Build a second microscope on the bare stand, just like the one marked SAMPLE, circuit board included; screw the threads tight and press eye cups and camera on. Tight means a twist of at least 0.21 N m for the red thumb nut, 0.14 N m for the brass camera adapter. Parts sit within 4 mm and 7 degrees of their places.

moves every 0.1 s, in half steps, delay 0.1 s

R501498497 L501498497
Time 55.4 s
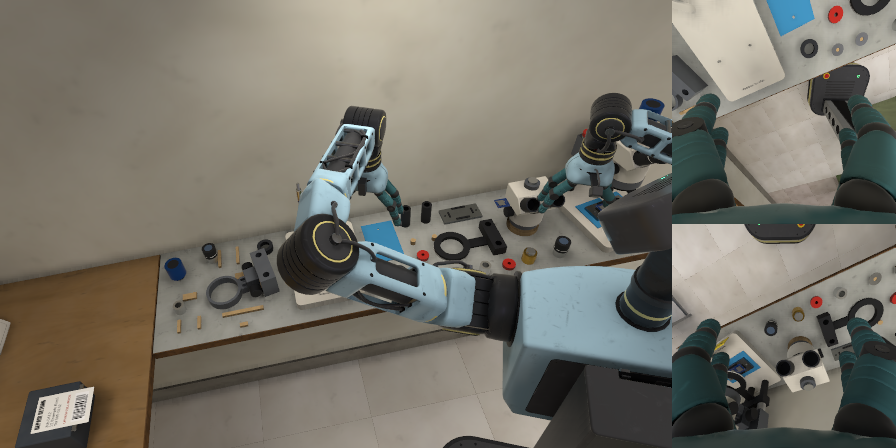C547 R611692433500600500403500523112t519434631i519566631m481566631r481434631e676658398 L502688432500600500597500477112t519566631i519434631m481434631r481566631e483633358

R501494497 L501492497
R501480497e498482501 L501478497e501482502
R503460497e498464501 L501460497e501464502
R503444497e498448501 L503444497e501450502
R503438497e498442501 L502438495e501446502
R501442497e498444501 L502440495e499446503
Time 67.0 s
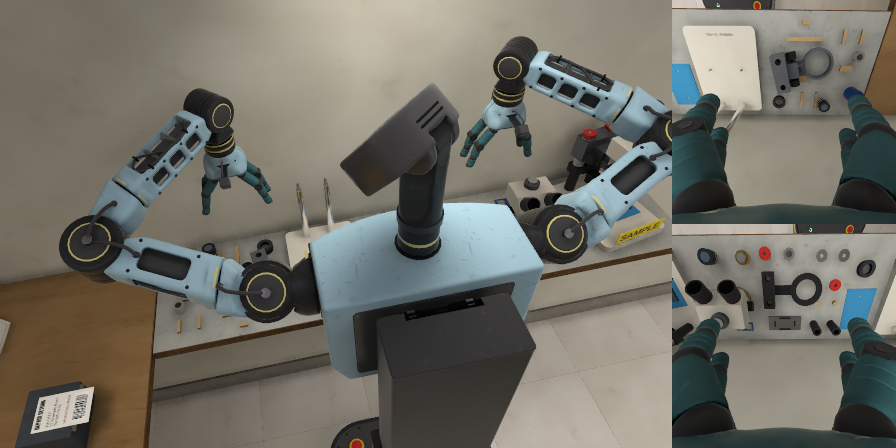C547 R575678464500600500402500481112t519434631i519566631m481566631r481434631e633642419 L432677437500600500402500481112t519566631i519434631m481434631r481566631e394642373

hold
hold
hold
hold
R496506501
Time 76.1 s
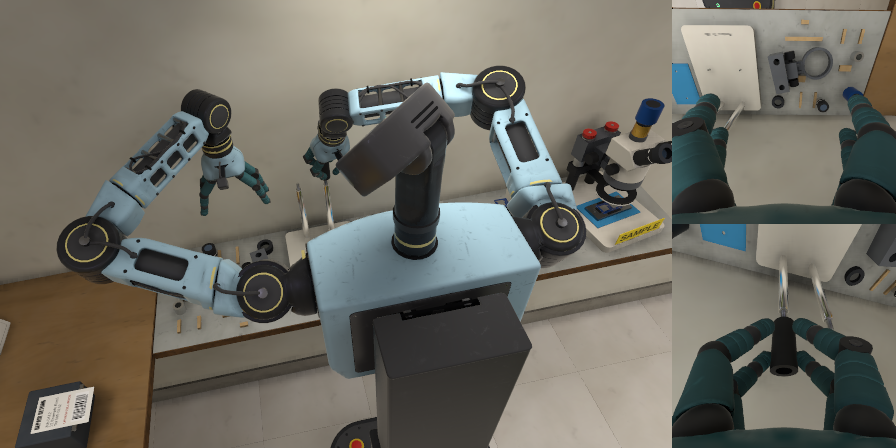C547 R479690473483592534410500456015t519484631i519516631m481518632r481482632e564633447 L431678437500600500402500481112t519566631i519434631m481434631r481566631e394642373

R503514497m500477490r500523490
R503514497
R503512497r500524490
R503512497m500476490
R504514499m500476489r500524489
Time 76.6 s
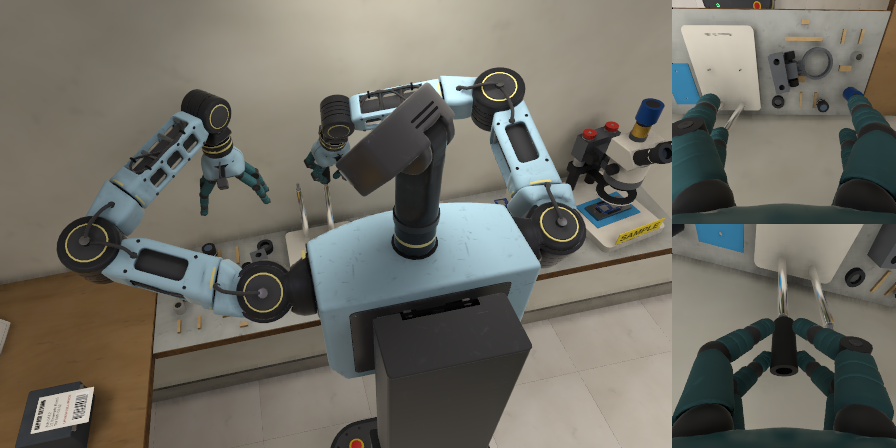C547 R479693473482592534410499456015t519484631i519516631m481518632r481482632e565634448 L431678437500600500402500481112t519566631i519434631m481434631r481566631e394642373

R502514499r500525489
R502514499m500475489
R501512497
R503512497m500475488r500525488
R503510497r500526488
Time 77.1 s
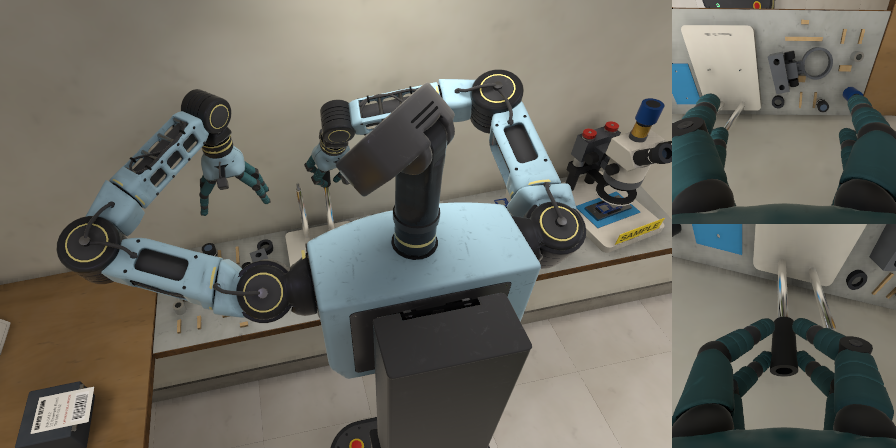C547 R479696473482592534410499456015t519484631i519516631m481518632r481482632e565636448 L431678437500600500402500481112t519566631i519434631m481434631r481566631e394642373

Rm500474488
Rr500526488
Rm500473487
Rr500527487
hold
hold
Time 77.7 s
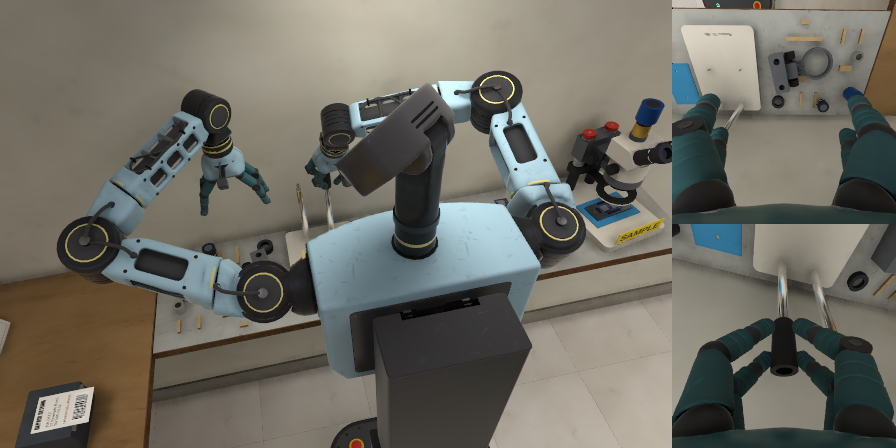C547 R479697473482592534410499456015t519484631i519516631m481518632r481482632e564636448 L431678437500600500402500481112t519566631i519434631m481434631r481566631e394642373

R504504499m500472486
R502512499r500528486
R504528499e496506501
R501542497
R503562497m500471485r500529486
R503576497
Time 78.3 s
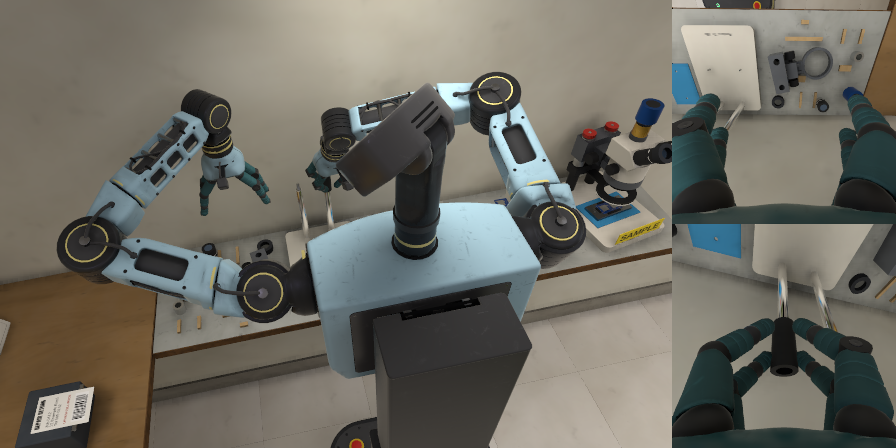C547 R479701473482592534410499456015t519484631i519516631m481518632r481482632e564637448 L431678437500600500402500481112t519566631i519434631m481434631r481566631e394642373

R503590497r500529485
R503598497r500530485
R503602497m500470485e481548507
R503602497m500470484e481548505
R503598497r500530484e480546503
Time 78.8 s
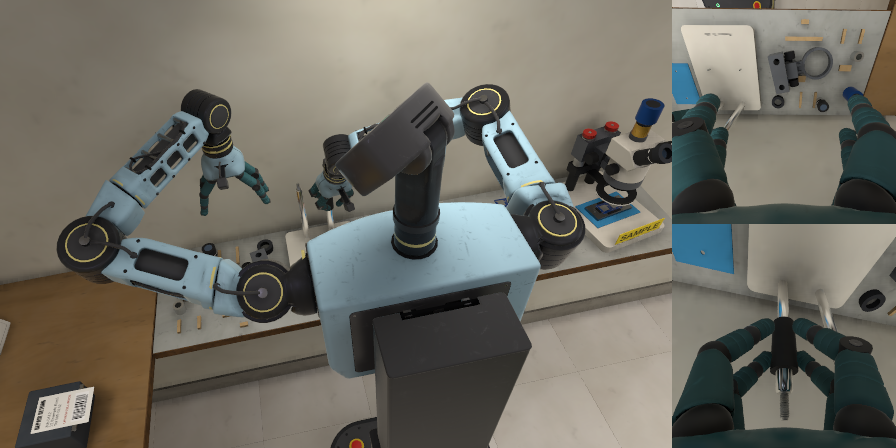C547 R479719473482592534410499456015t519484631i519516631m481518632r481482632e562645450 L431678437500600500402500481112t519566631i519434631m481434631r481566631e394642373

R503592497r500531484
R503580497m500469484
R503566497
R503546497m500469483
R503530497r500532483
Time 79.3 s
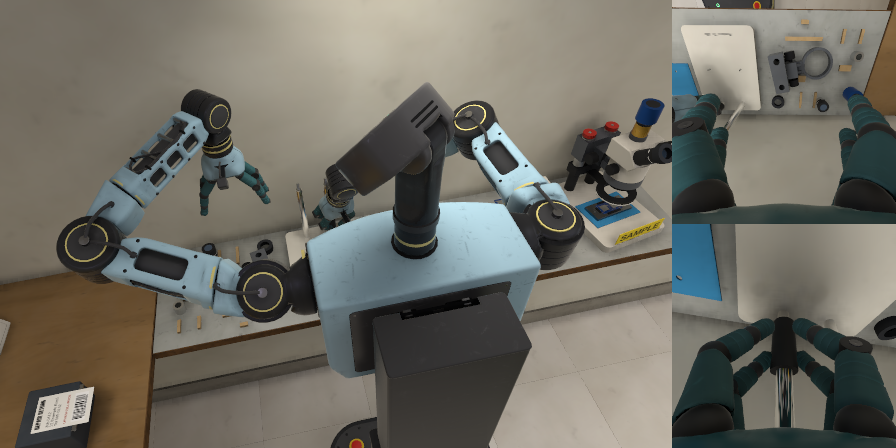C547 R479736473482592534410499456015t519484631i519516631m481518632r481482632e558654451 L431678437500600500402500481112t519566631i519434631m481434631r481566631e394642373

Rm500468483
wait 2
Rm500468482r500533482
hold
Rm500467482
R502498499500500500500
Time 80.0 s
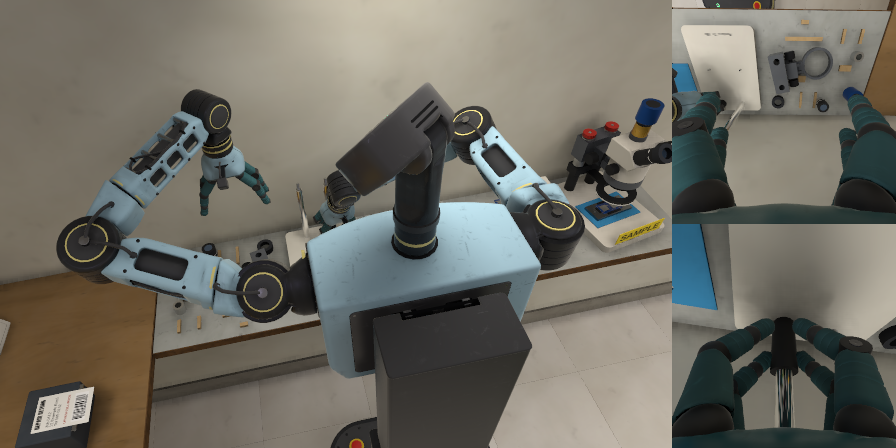C547 R479741473482592535410499456015t519484631i519516631m481518631r481482632e558656451 L431678437500600500402500481112t519566631i519434631m481434631r481566631e394642373

Rr500534481
Rm500467481
Rm500466481
hold
Rr500535481
Rr500535480
Rm500466480
Rt500493500i500508500m500472483r500529483
Rt500489500i500511500m500476485r500524485
Ri500510500m500478486r500523486
Rm500479488r500521487
Rm500481489r500519489
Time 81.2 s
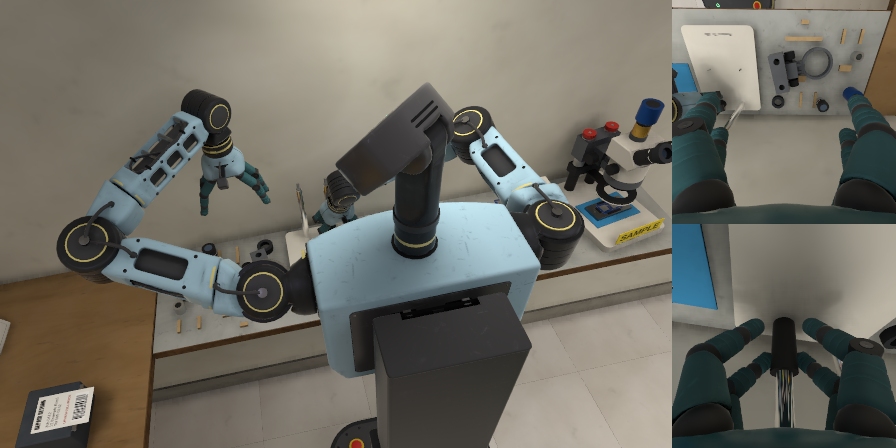C547 R479741473482592535410499456035t519474631i519525631m481518629r481482629e558656451 L431678437500600500402500481112t519566631i519434631m481434631r481566631e394642373

Rm500482491r500518491
Rm500484492r500517492
Rm500485493r500515493
Rm500486494r500514494
Rm500488495r500512495
Rm500489496r500511496
Rm500491497r500509497
Rm500492498r500508498
R505496492m500494499r500507499 L508500499
R509494484m500495499r500505499 L516504503
R517488470m500497500r500504500 L532514512
R523480457m500498500r500503500 L552522519503502501500
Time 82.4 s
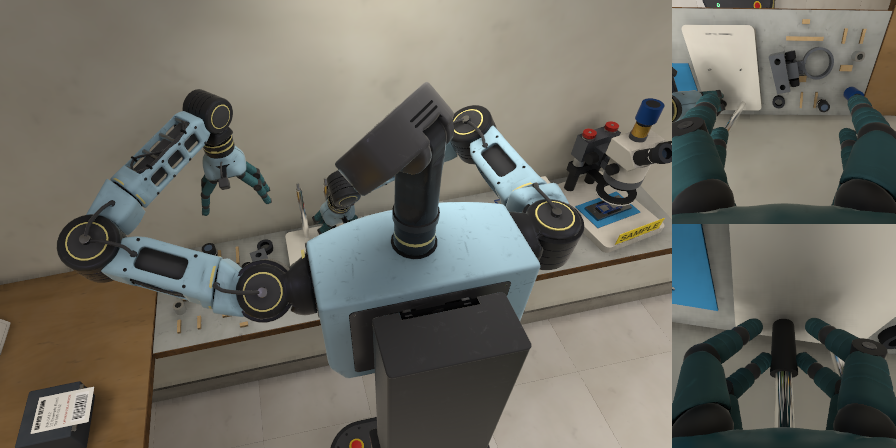C547 R479740472482592535410499456038t519473631i519527631m481519629r481481629e558656451 L432678437500600500402500481112t519566631i519434631m481434631r481566631e394642373

R536468448497500499500m500501501r500501500 L574534528505504502500
R551458447m500508502r500492502 L595542537509506501500t500499500i500501500m500501500r500499500
R573446454495504498500m500509502r500490502 L608550545511506500500t500488500i500512500m500512500r500488500e534472575
R595436463492506496500e584444501 L618554548513508500500i500512500
R611430472489508493500 L621556549513508501500t500489500i500511500m500511500r500489500
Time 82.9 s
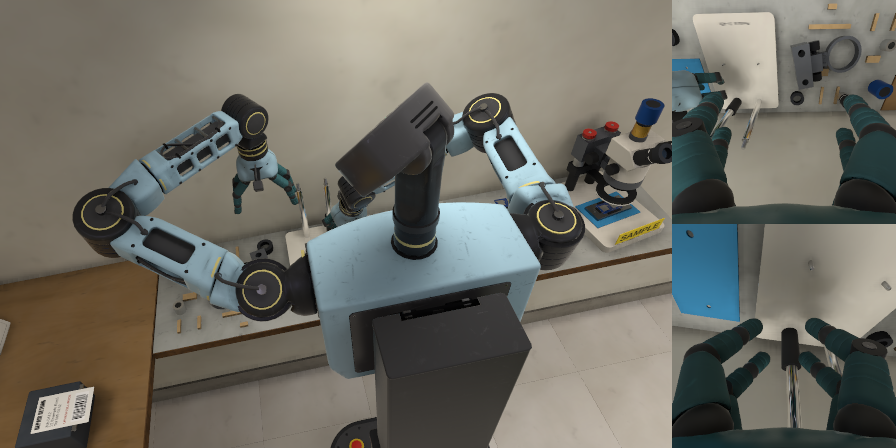C547 R488733463482593534410499457038t519473631i519527631m481524631r481476631e565650452 L448686445499600504401499484103t519559632i519440632m481440632r481560632e397638384

R620426479486510492500m500502500 L622556549515510501500t500489500i500511500m500511500r500489500
R625426486484510491500 L622558549517510500500t500489500i500511500m500511500r500489500
R625426492484512491500r500499500 L622558547516512498500t500489500i500511500m500511500r500489500
R627428498482512492500e624468461 L622558547518512498500t500489500i500511500m500511500r500489500e577498587
R626428500482512492500e621474453 L620558547519512499500t500489500i500511500m500511500r500489500e584502584
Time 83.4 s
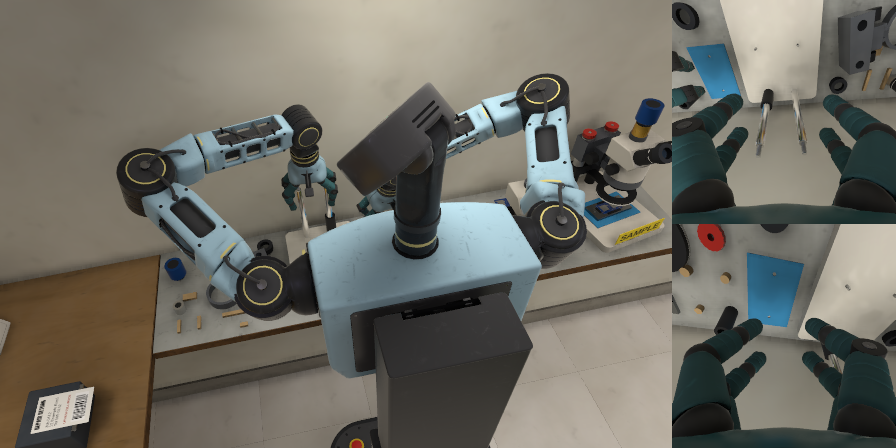C547 R512718459488596526407499463038t519473631i519527631m481527631r481473631e588640449 L472698455498599513400499490070t519542631i519456631m481456631r481544631e409634403

R627430502480512492500e618482446 L620560547519512499500t500490500i500511500m500511500r500489500e591506579
R627430504480514492500 L620560547519512499500t500495500i500505500m500505500r500495500e594516576
R628432506480514492500 L620562547518510498500t500497500i500505500m500505500r500495500e598524570
R628432506482514492500 L618564548518510498500t500495499i500506499m500506499r500494499e602530562
R628434506482512492500 L615564547518510498500t500488497i500518496m500518496r500482496
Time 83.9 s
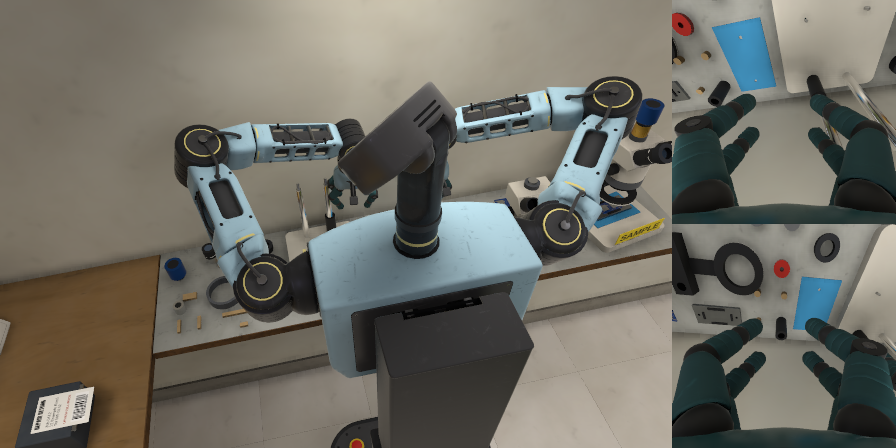C547 R538704460494599515404498472038t519473631i519527631m481527631r481473631e613637438 L496710466499597524400499498048t519531631i519467632m481467632r481533632e428636419

R627436509482512492500 L614566548516510498500t500501500i500501500m500501500r500499500
R628440510483510494500 L611568546516510498500t500504501
R629444510485510493500 L608572545514508497500i500493501m500493501r500507501
R621454509487508494500 L596570539512508498500e600556523
R609468507490506495500 L580566532510506498500e588554514
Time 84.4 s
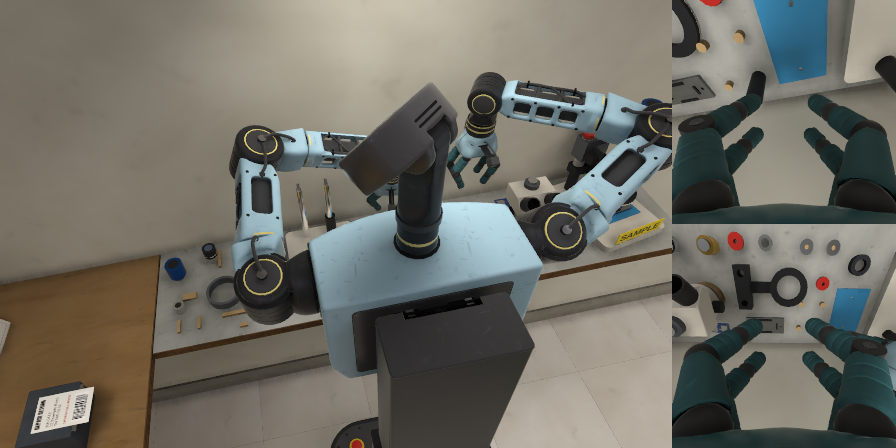C547 R564692462498600504402499479038t519473631i519527631m481527631r481473631e630642423 L519724476501594533400499504043t519529631i519471631m481471631r481529631e450645429

R583486506 L558554523e566540505
R554502501 L535542513508502497500
R528508500499502496500 L515528507
hold
hold
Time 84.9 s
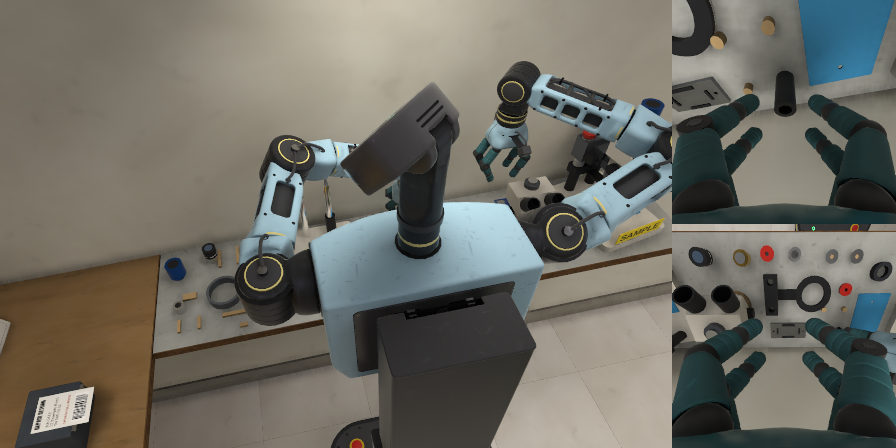C547 R578691463499600500402499481038t519473631i519527631m481527631r481473631e636648415 L529734480502593537400500506044t519530631i519470631m481470631r481530631e463653431

R499500498
hold
hold
hold
hold
R497498497
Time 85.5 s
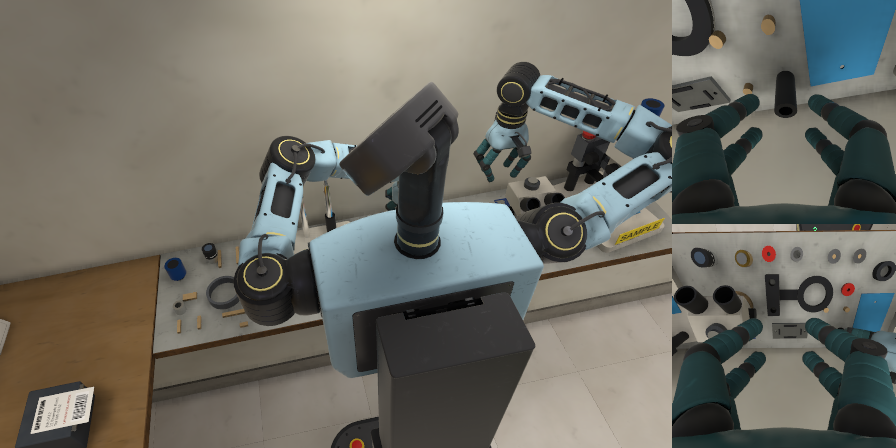C547 R579691464500600500402500481038t519473631i519527631m481527631r481473631e636648415 L529734481502593537400500506044t519530631i519470631m481470631r481530631e463653431

R495498498 L495498498
hold
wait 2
R499498496 L499500496
L499506498
L499512498
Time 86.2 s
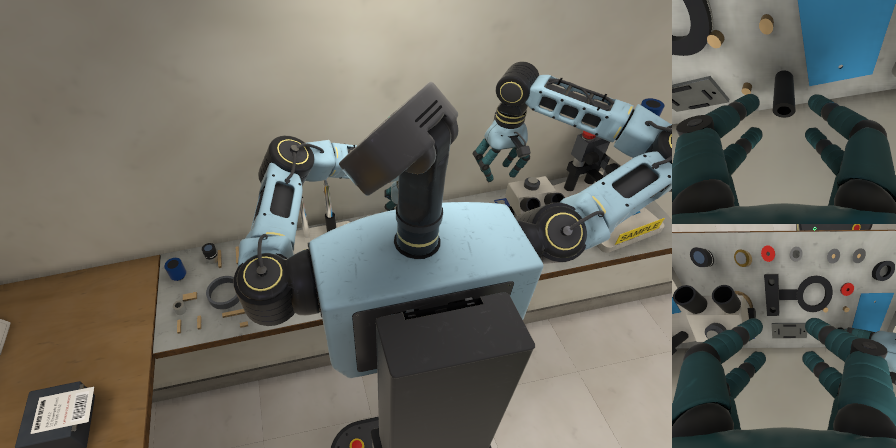C547 R578691464500600500402500481038t519473631i519527631m481527631r481473631e636648415 L528734481503593537400500506044t519530631i519470631m481470631r481530631e462653431

L497526499500502500500
L497536499
L497546499
L499548496
L499540496500500500500
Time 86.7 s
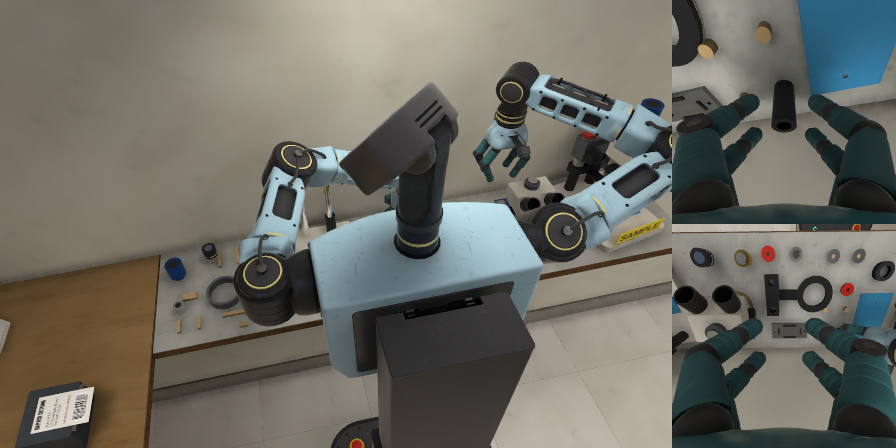C547 R578691464500600500402500481038t519473631i519527631m481527631r481473631e636648415 L528741481503593537400500507044t519530631i519470631m481470631r481530631e463657431

L499528496
L499516496
hold
hold
Lt500494500i500506500m500506500r500494500
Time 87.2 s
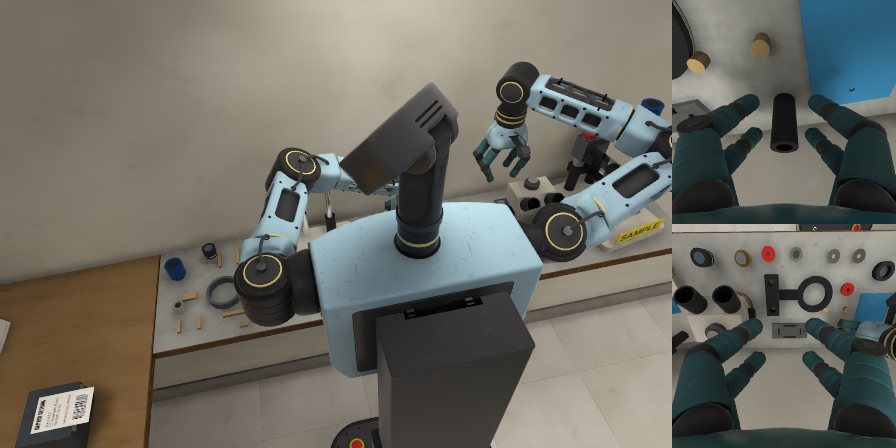C547 R578691464500600500402500481038t519473631i519527631m481527631r481473631e636648415 L528746481503593537400500507044t519530631i519470631m481470631r481530631e465661431

Lt500488500i500512500m500512500r500488500
Lt500488500i500512500m500512500r500488500
Lt500496499i500505499m500505499r500495499
Lt500485494i500521492m500521492r500479492
Lt500476488i500535481m500536481r500464481
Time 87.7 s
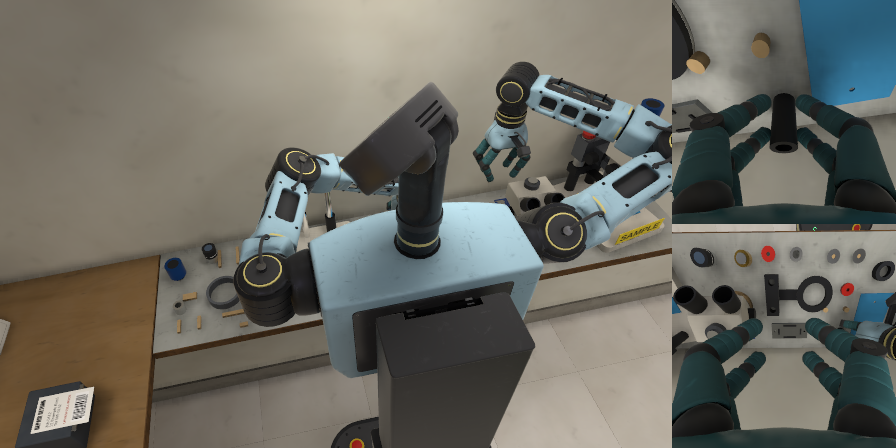C547 R578691464500600500402500481038t519473631i519527631m481527631r481473631e636648415 L528746481503593537400500507021t519518631i519481630m481480631r481520631e465661431

Lt500471483i500540471m500544469r500456469
Lt500484490i500525482m500541473r500459473
Lt500488493i500518488m500535479r500465479
Lt500491496i500514492m500531483r500469483
Lt500493497i500512494m500528486r500472486
Lt500494498i500510495m500526488r500474488
Lt500495498i500508496m500524489r500476489
Lt500496498i500506496m500522490r500478490
Lt500497498i500505497m500521491r500480491
L497494499t500498499i500503498m500519492r500481492
L497484499i500503499
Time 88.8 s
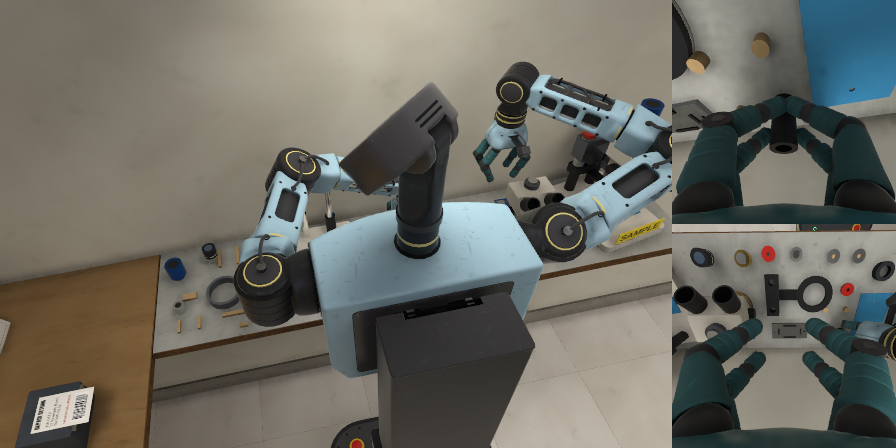C547 R578691464500600500402500481038t519473631i519527631m481527631r481473631e636648415 L528746481503593537400500507000t519508627i519495625m481482630r481518630e465661431

L497472499t500497499i500505498m500520492r500480492
L499460496m500521491r500479491
L493446488e487462500
L483432477m500520492r500480492
L467418463t500497499i500504498m500519492r500481492
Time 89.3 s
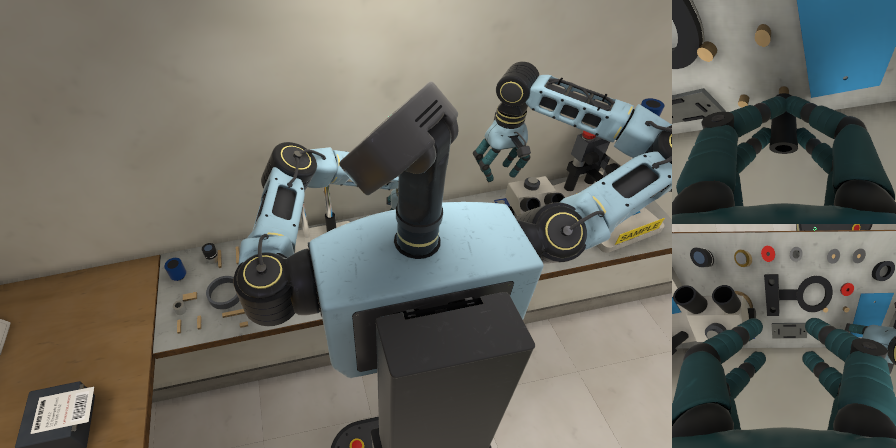C547 R578691464500600500402500481038t519473631i519527631m481527631r481473631e636648415 L528739480503593537400500507000t519508627i519495626m481482630r481518630e463657431

L449408449t500498499
R497498497 L432404438i500503499m500518493r500482493
L420404434e409424472
L411408437e405428463
L405410444
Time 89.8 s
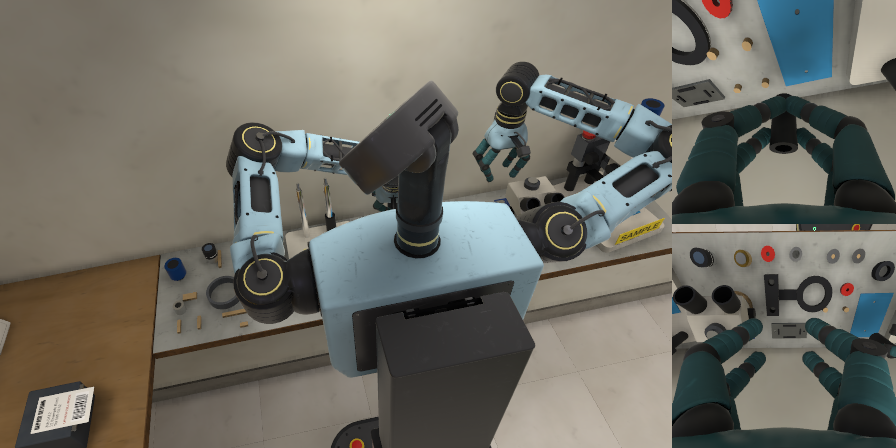C547 R578691464500600500402500481038t519473631i519527631m481527631r481473631e636647415 L517721470503592538400500507000t519508627i519495626m481482630r481518630e449643429

L399412452
L394414460t500499499m500517493r500483493
L388418469t500499500i500502499
L385420478e399476422
L381424489t500496499i500505498m500520492r500480492e406484418
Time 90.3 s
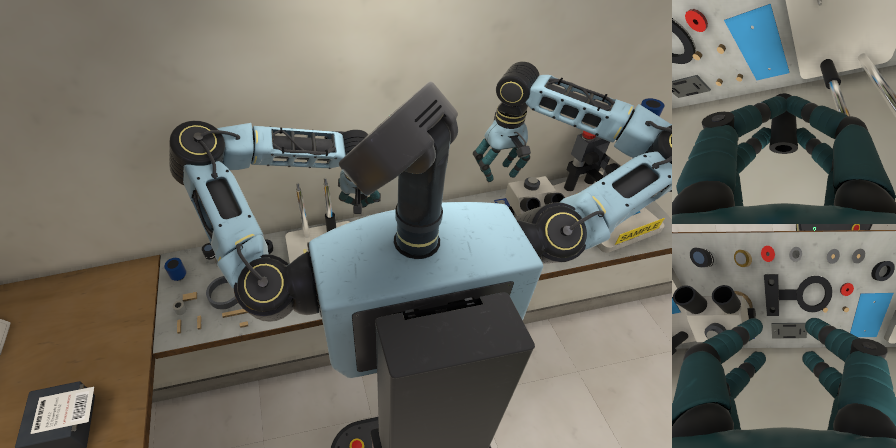C547 R578691464500600500402500481038t519473631i519527631m481527631r481473631e636648415 L496704462503592538400500508000t519509627i519495626m481482630r481518630e427632417

L379428500e414494417
L376434512t500497499i500504498m500519493r500481493e421504418
L377440524498498501500t500508504i500489505m500503501r500498501
L384452532r500497501
L398470536i500490504m500504500
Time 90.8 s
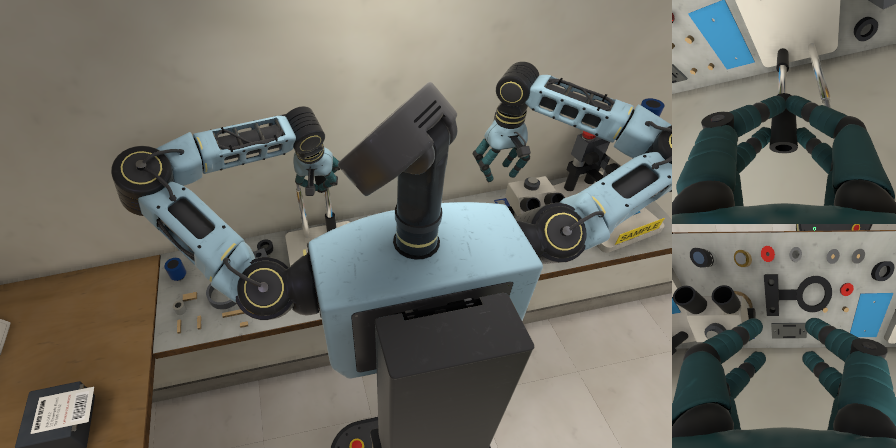C547 R578691463500600500402500481038t519473631i519527631m481527631r481473631e636648415 L474691463503593538400501507000t519509628i519494627m481481631r481519631e409631400

L423488533r500495500
L449504523t500501500m500506499r500494499
L471510513m500507499r500493499
L487508505m500507498r500493498
Lm500508498r500492498
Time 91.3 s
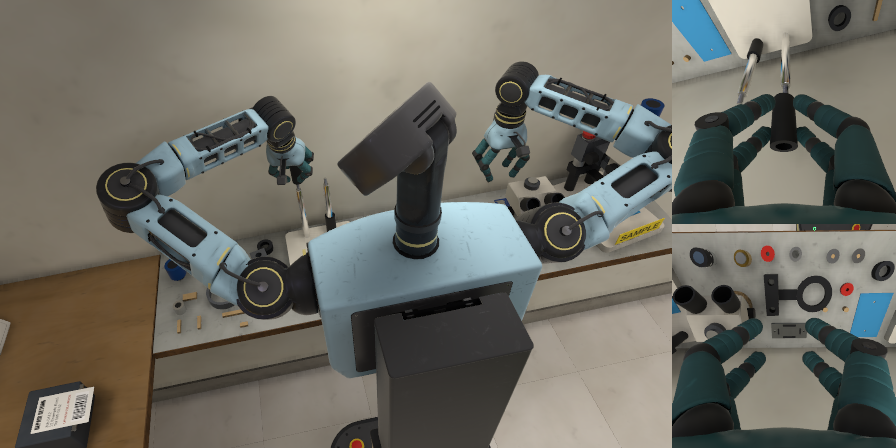C547 R578691464500600500402500481038t519473631i519527631m481527631r481473631e636648415 L459689469503593537400500507016t519516631i519484631m481481633r481519633e403635394

Lm500508497r500492497
Lm500509497r500491497
Lr500491496
Lm500510497r500490496
Lm500510496
L501498497r500489496
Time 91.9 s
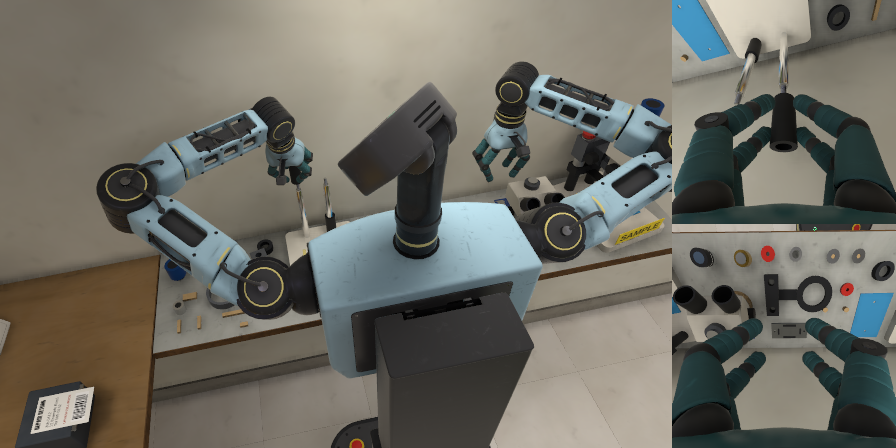C547 R578691464500600500402500481038t519473631i519527631m481527631r481473631e636648415 L459689469503593537400500507016t519516631i519484631m481481632r481519632e403635394

Lm500511496
Lr500488496
Lm500512496
Lm500513495
Lr500487495
Lm500514495
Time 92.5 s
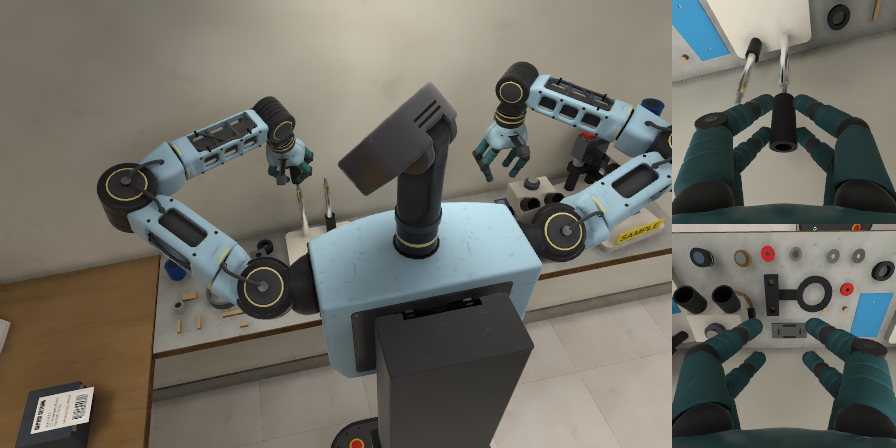C547 R578691464500600500402500481038t519473631i519527631m481527631r481473631e636648415 L459689469503593537400500507016t519516631i519484631m481481632r481518632e403635395

L501500497r500486495
L500502496
L500506496502500499500m500515495
L499510496504500500500m500515494r500485494
L499512496m500516494
L499512496r500484494
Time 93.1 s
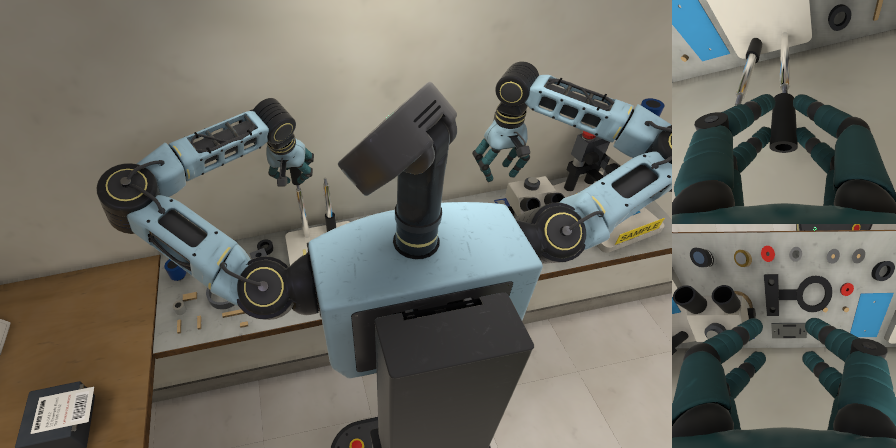C547 R578691464500600500402500481038t519473631i519527631m481527631r481473631e636648415 L459689469503593537400500507016t519516631i519484631m481481632r481518632e403635394

L499512496m500517494
L499512498r500483494
L499514498
L501514497m500518493
L501514497r500482494
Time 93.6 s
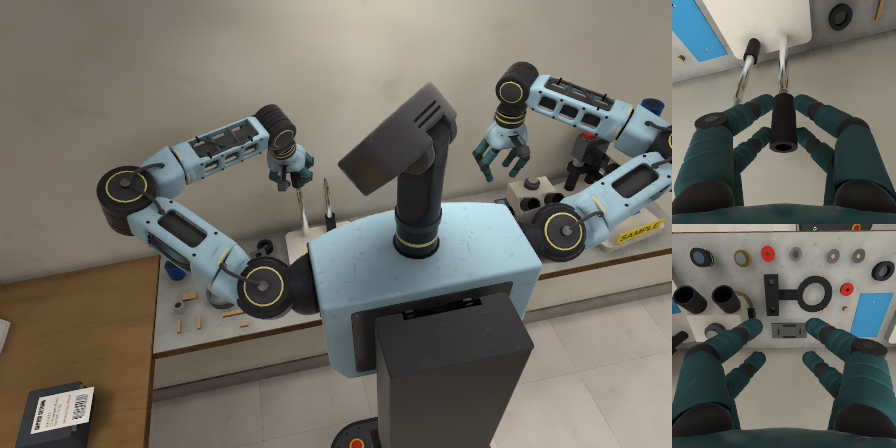C547 R578691464500600500402500481038t519473631i519527631m481527631r481473631e636648415 L459692469502592539400500507016t519516631i519484631m481482632r481518631e403637394

L501514497m500519493
L499512498r500481493
L499512496
L499512496m500520492
L499512496r500480492
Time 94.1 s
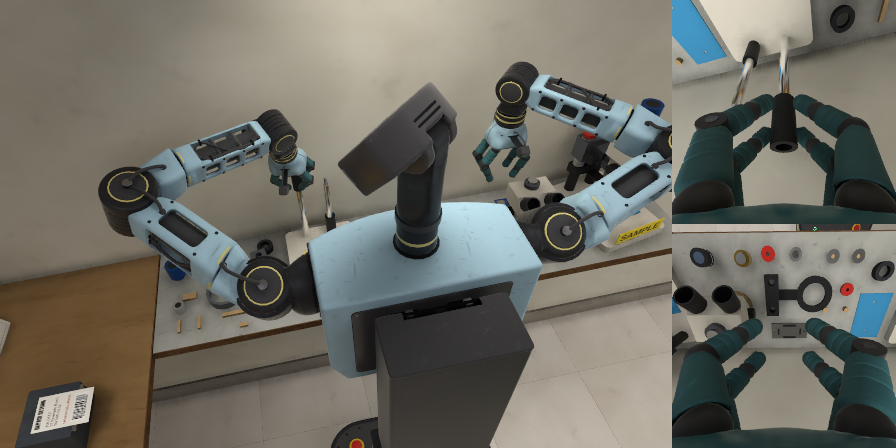C547 R578691464500600500402500481038t519473631i519527631m481527631r481473631e636648415 L459695469502592539400500507016t519516631i519484631m481482632r481518632e403638395

L499512498m500521492
Le503496501
Lr500479492
Lm500522491r500479491
Lr500478491
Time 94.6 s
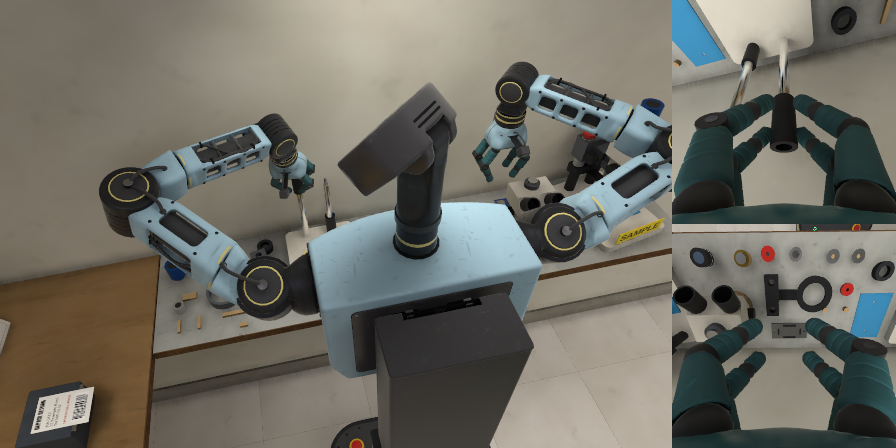C547 R578691464500600500402500481038t519473631i519527631m481527631r481473631e636648415 L459697469502592539400500507016t519516631i519484631m481482632r481518632e403638395

hold
Lm500523491
L499502498r500477490
L501508497m500523490
L500518496
L500532496m500524490r500476490
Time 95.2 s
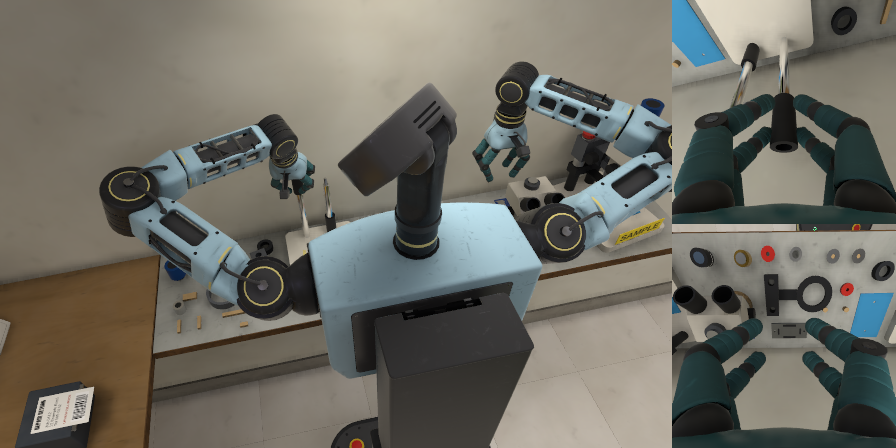C547 R578691464500600500402500481038t519473631i519527631m481527631r481473631e636648415 L459698469502592539400500507016t519516631i519484631m481482632r481518632e403638395

L499550496r500476489
L499570498m500524489r500475489
L499584498m500525489
L499594498e503530520
L500600496r500474488e506530523
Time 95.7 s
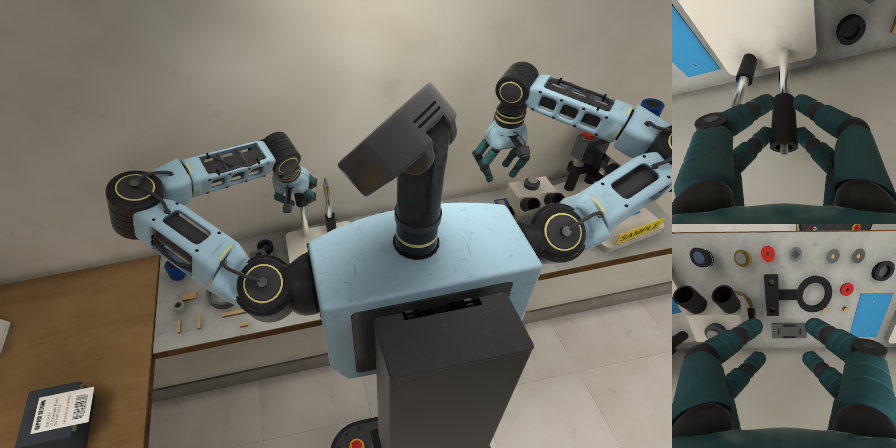C547 R578691464500600500402500481038t519473631i519527631m481527631r481473631e636648415 L459711469502592538400500507016t519516631i519484631m481482632r481518632e403642397

L500602496
L500600496m500526488
L499596496r500473488
L499586496r500473487
L500574496
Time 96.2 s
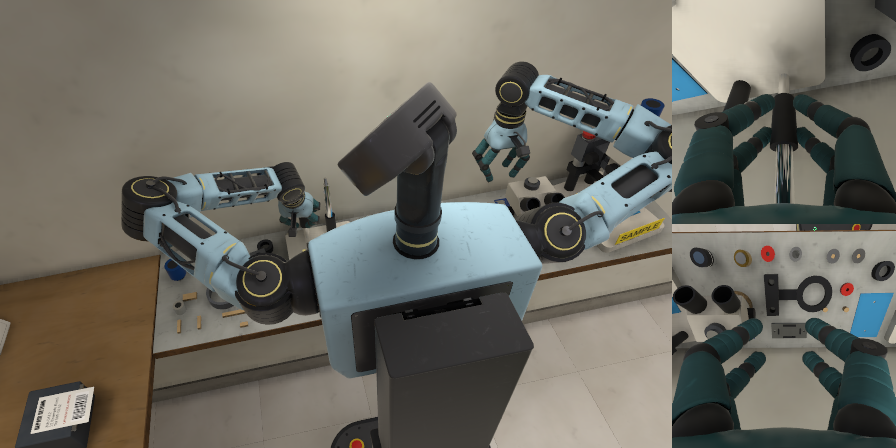C547 R578691464500600500402500481038t519473631i519527631m481527631r481473631e636648415 L459731469502592538400500507016t519516631i519484631m481482632r481518632e404648402

L501556497m500527487r500472487
L501538497
L501522497r500472486
Lm500527487
Lm500528486r500471486
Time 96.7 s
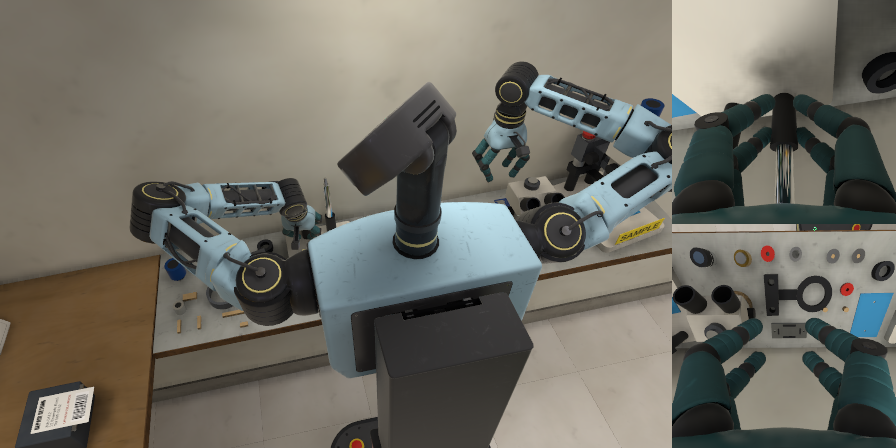C547 R578691464500600500402500481038t519473631i519527631m481527631r481473631e636648415 L459741469502592539400500507016t519516631i519484631m481482632r481518632e405654405

L499502496
Lr500470485
hold
Lt500506500i500494500m500523488r500476487
Lt500511500i500489500m500517490r500481489
Lm500515490r500483489
Lm500514491r500484491
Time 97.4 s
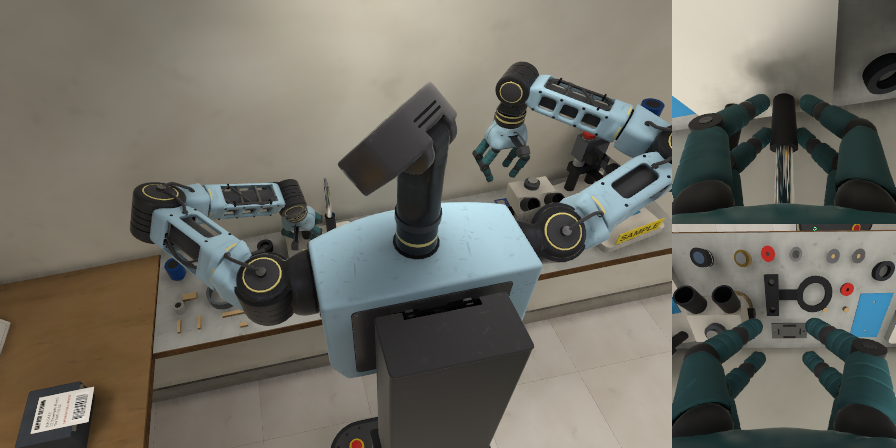C547 R578691464500600500402500481038t519473631i519527631m481527631r481473631e636648415 L459741469502592539400500507030t519524631i519477631m481482630r481518630e405654405

Li500497500m500512493r500486492
Lm500511495r500487494
Lm500510496r500489495
Lm500508497r500490496
Lm500507498r500492497
Lm500505499r500493498
Lm500504499r500495498
Lm500503500r500496499
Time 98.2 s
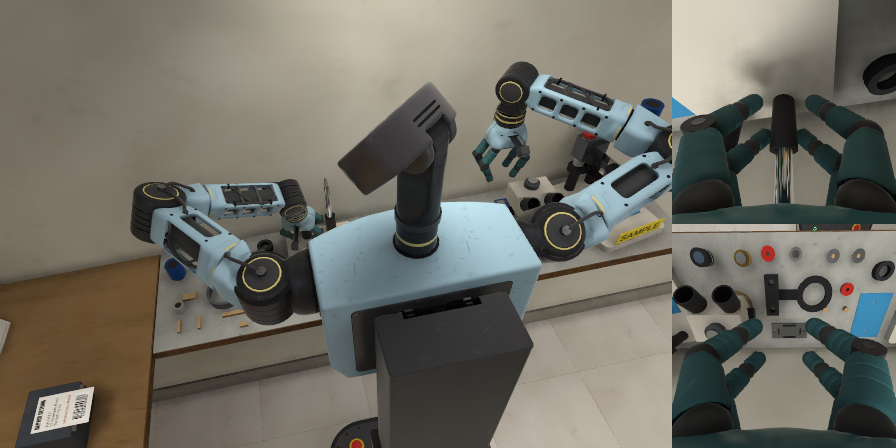C547 R578691464500600500402500481038t519473631i519527631m481527631r481473631e636648415 L459741469502592538400500507038t519527631i519473631m481481629r481519628e405654405

Lm500501500r500497500
Lm500500501r500499500
Lm500499501r500500501
Lm500498501r500501501
Lm500497501r500502501
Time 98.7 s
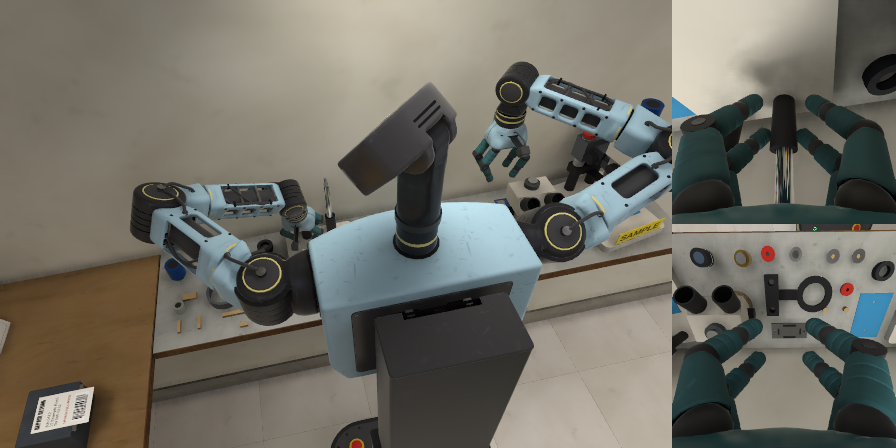C547 R578691464500600500402500481038t519473631i519527631m481527631r481473631e636648415 L459741469502592539400500507038t519527631i519473631m481479630r481520629e405654405

R497500497 L500498496m500495501r500504501
R492504495 L498494490m500495501r500505501
R481512490 L499490479r500505501
R466524483 L498482465e489488483
R449538476e485486523 L495476453
R428552467 L491464441497498499500m500499500
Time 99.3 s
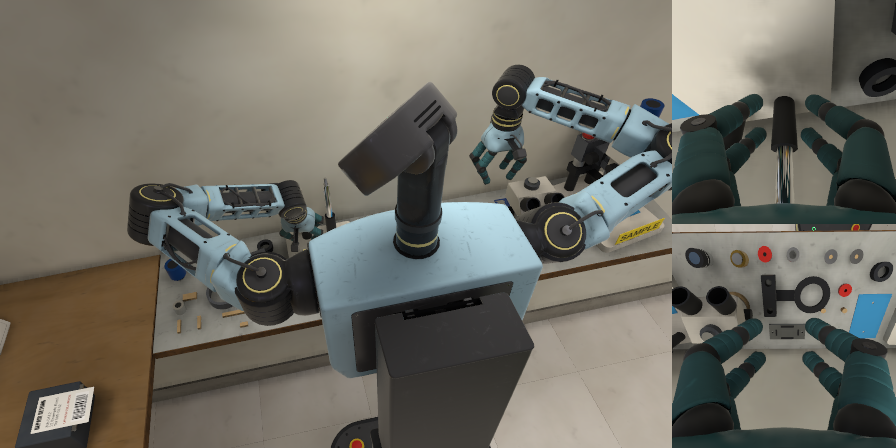C547 R576693463500600500402500481038t519473631i519527631m481527631r481473631e635647416 L459740466502592539400500507038t519527631i519473631m481474631r481526631e404654403

R413562462t500496500i500504500m500504500r500496500 L486452435493496498500e467486446
R403570457 L474432431487492500500e466486436
R399574456 L464414432481490501500
R398578455499498503500 L454400438477486500500
R398580455 L449394444472484500500
